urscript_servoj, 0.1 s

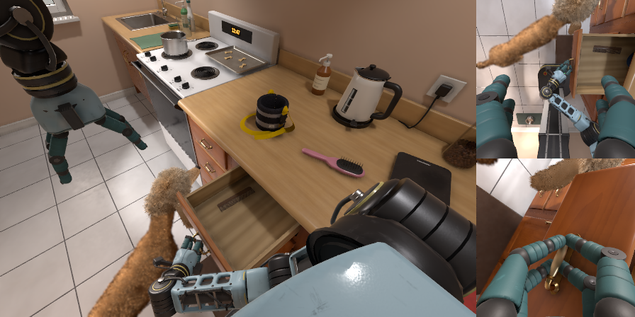R joints 6 -4 -55 69 -45 -90 110, 392 -76 44, 51 -56 -65, 43 -49 76, 0, tips 19 5 126, 19 18 129, -19 4 128, -19 -6 127. L joints 113 10 -93 74 -69 98 -25, 471 0 494, 0 0 -100, 0 -100 0, 112, tips 19 66 131, 19 -66 131, -19 -66 131, -19 66 131. Torso joints 794. Camera 109 -41 767, 53 -41 -74, -61 -79 0
servoj([0.0999, -0.0765, -0.9629, 1.2047, -0.7933, -1.5630, 1.9121]) # right
rq_move(255) # right
set_thumb([0.019, 0.005, 0.126]) # right
set_index([0.019, 0.018, 0.129]) # right
set_middle([-0.019, 0.004, 0.128]) # right
set_ring([-0.019, -0.006, 0.127]) # right
servoj([1.9750, 0.1678, -1.6159, 1.2888, -1.1966, 1.7038, -0.4321]) # left
rq_move(0) # left
set_thumb([0.019, 0.066, 0.131]) # left
set_index([0.019, -0.066, 0.131]) # left
set_middle([-0.019, -0.066, 0.131]) # left
set_ring([-0.019, 0.066, 0.131]) # left
set_torso([0.794])

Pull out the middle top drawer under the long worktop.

servoj([0.1417, -0.1083, -0.9998, 1.1474, -0.7377, -1.5818, 1.9336]) # right
rq_move(250) # right
set_thumb([0.019, -0.001, 0.129]) # right
set_index([0.019, 0.014, 0.129]) # right
set_middle([-0.019, 0.006, 0.128]) # right
set_ring([-0.019, -0.009, 0.128]) # right
servoj([1.9736, 0.1659, -1.6165, 1.2869, -1.1972, 1.7026, -0.4326]) # left
